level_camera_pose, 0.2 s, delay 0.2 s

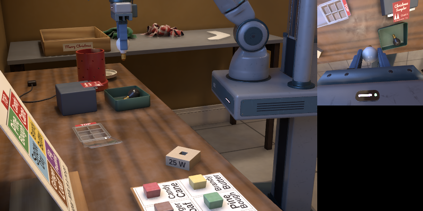R -108 200 1160, 0 100 -1, -23 1 97, 38. Camera 421, -1 32 95, 100 2 0
R473550540500600499477501597038

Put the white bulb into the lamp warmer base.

R460550566500600499492501600034
